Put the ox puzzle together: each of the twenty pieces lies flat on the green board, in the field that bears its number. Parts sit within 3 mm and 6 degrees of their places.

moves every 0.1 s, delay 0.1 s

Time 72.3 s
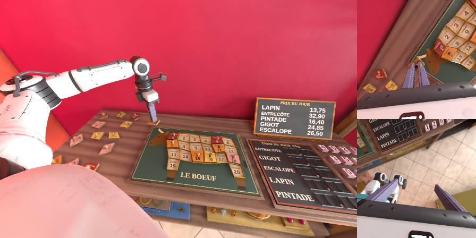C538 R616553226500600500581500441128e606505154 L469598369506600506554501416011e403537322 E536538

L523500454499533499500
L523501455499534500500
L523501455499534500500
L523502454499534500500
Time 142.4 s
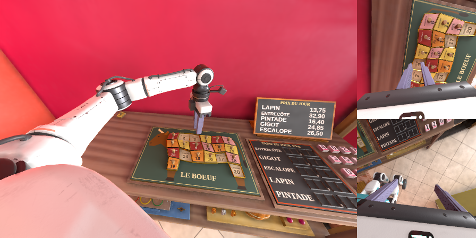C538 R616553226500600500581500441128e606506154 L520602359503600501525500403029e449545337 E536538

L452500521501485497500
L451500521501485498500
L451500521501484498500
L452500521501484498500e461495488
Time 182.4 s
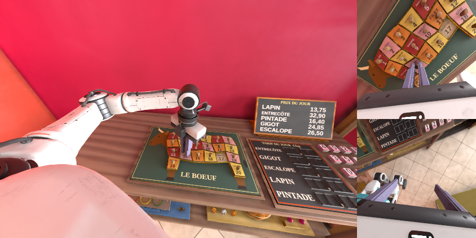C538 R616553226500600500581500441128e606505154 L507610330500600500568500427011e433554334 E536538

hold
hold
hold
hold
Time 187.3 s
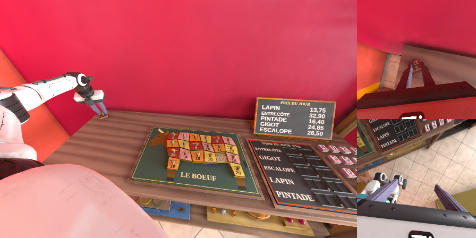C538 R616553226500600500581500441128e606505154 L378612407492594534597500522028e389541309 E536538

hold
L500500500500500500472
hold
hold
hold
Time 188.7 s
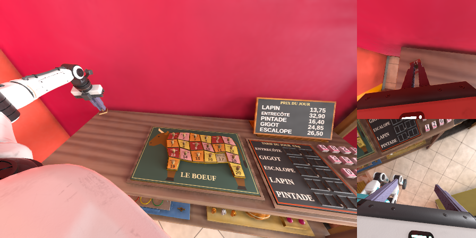C538 R616553226500600500581500441128e606505154 L382603405495594534599500515012e386539306 E536538

L546492477499529499500
L549499476499530499500e492496488
L549501476499530499500e494500490
L549501476500531499500
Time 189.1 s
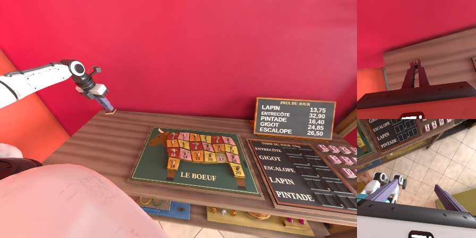C538 R616553226500600500581500441128e606505154 L402597395509594533596501471012e382535299 E536538

L549500476500531500500
L548500476499530500500
L549501476499530499500
L549501476499531499500
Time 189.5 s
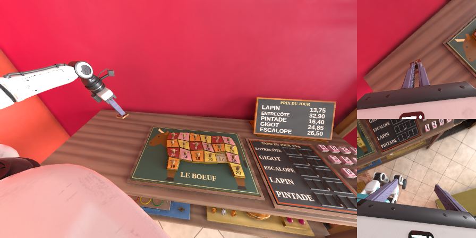C538 R616553226500600500581500441128e606505154 L424597385523594525573501431012e381535298 E536538

L549500476499531500500
L549500476500530500500
L548500476500530499500
L548500476499530499500
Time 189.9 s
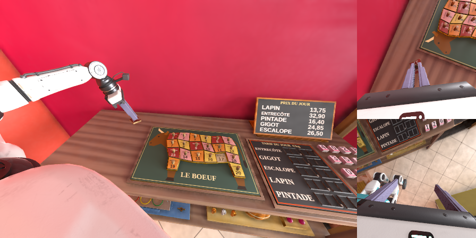C538 R616553226500600500581500441128e606505154 L445598374532594512534500406012e384537302 E536538

L548500476499530500500
L549500477500530500500
L549499477500530499500
L548500476500530499500e529508527
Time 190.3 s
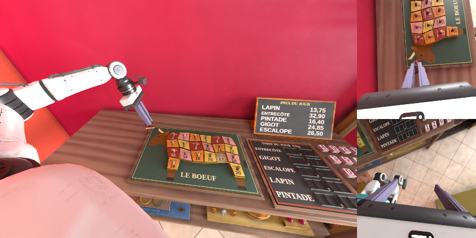C538 R616553226500600500581500441128e606505154 L463598365534594498495500400012e392541312 E536538

L548500476500530500500
L548500476500530500500
L549501476500529500500
L549500477500529499500
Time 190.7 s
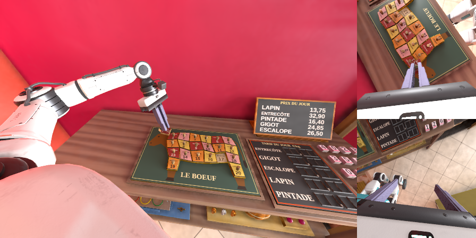C538 R616553226500600500581500441128e606505154 L485598355529594483451500413012e407546324 E536538

L548499476500530499500
L548500476500530500500e556503518
L548501476500530500500e559500514
L548501476500530500500e561499509
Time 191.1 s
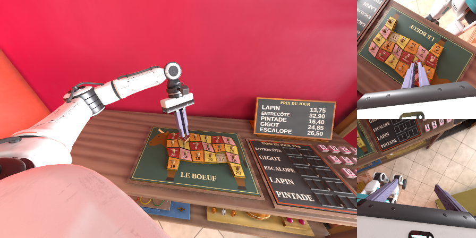C538 R616553226500600500581500441128e606505154 L509598343517594470414499449012e429548334 E536538

L548502476501529499500e563499504
L548505476501529499500e563499498
L547508477500529499500
L541510480500525499500
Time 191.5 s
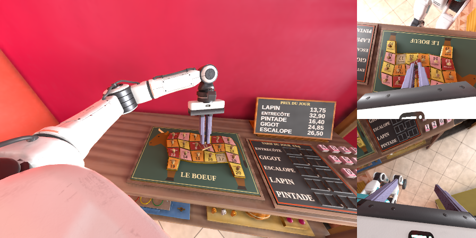C538 R616553226500600500581500441128e606505154 L527598334504594466401500486012e457548336 E536538

L533511484501520500500
L522509489501513499500
L512506494500507499500
L505503498500503499500
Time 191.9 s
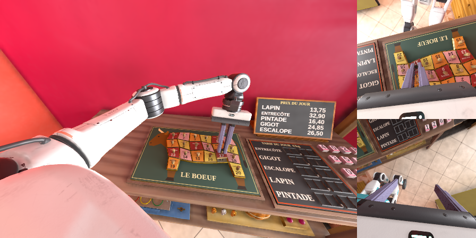C538 R616553226500600500581500441128e606505154 L544603325492594467403499522012e477548331 E536538

hold
hold
hold
L500500502
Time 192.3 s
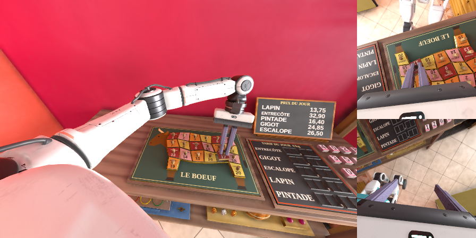C538 R616553226500600500581500441128e606505154 L546604325491594467403500525012e479548330 E536538

L501501503
L501506503
L500511501500500501500
L500512500
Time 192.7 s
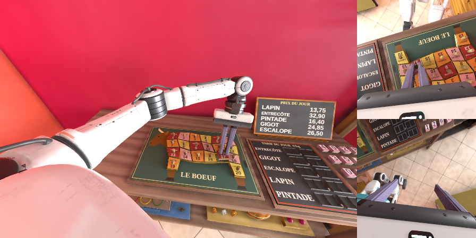C538 R616553226500600500581500441128e606505154 L546605326491594467403500525012e479549330 E536538

L500510500
L500508500
L500506500
hold
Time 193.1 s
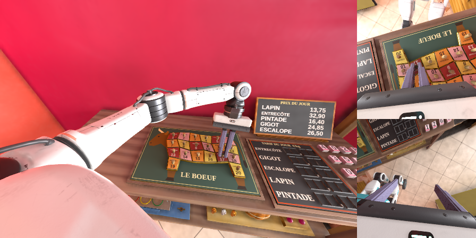C538 R616553226500600500581500441128e606505154 L546609326491594467403499525012e480551329 E536538

L500501500500500500517
hold
hold
hold
hold
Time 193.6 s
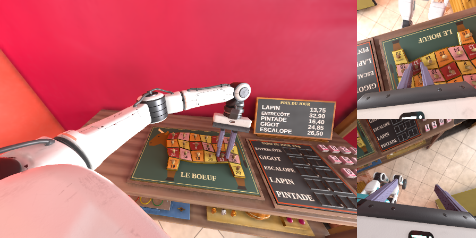C538 R616553226500600500581500441128e606505154 L546610326491594467403499525026e480551329 E536538

hold
L499494500
L498488500
L492480501
L484475503e483487508
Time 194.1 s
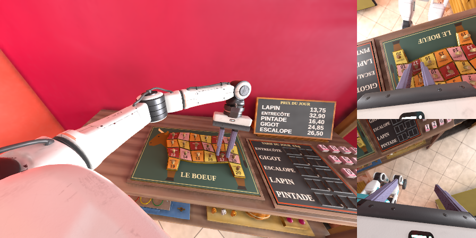C538 R616553226500600500581500441128e606505154 L545607326491594467403499525029e479550329 E536538

L474473505e473478512
L464475506500500500540e462479513
L456479507500500500540e456484512
Re500500500 L452483507499500500540e453483509
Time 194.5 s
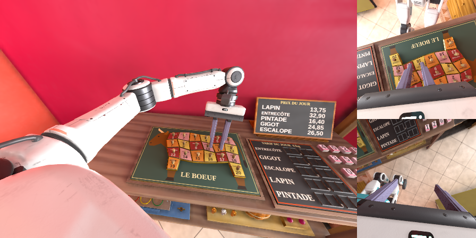C538 R616553226500600500581500442128e606505154 L535597328491594467403500525029e468543334 E536538

L450485507499500501540e452485505
L450484508499500501540e455490502
L450485508499500501540e454486498
L452485508499501500540e458488496
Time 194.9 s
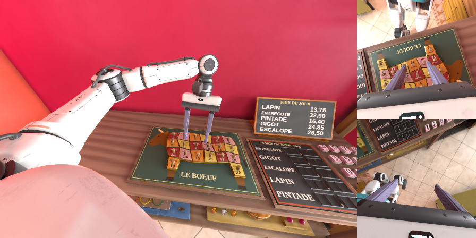C538 R616553226500600500581500442128e606505154 L513589331491594467403500525069e447537337 E536538

L458487507500501500540e463493494
L466490505500500501540
L476493503499500501540
L487495502499500501526
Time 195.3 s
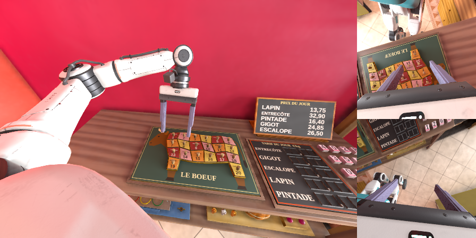C538 R616553226500600500581500441128e606505154 L495584334492594467403500525102e430533334 E536538

L494498501500500501500
hold
hold
hold
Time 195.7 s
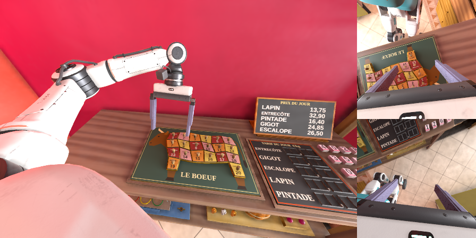C538 R616553226500600500581500441128e606505154 L491582334491594467403500525128e427533333 E536538

hold
hold
hold
hold
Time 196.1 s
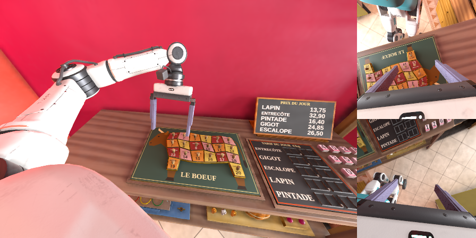C538 R616553226500600500581500441128e606505154 L491583334491594467403499525128e427533334 E536538

hold
hold
hold
hold
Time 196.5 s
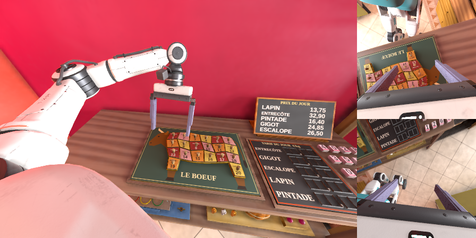C538 R616553226500600500581500441128e606505154 L491583334491594467403499525128e427533334 E536538

done
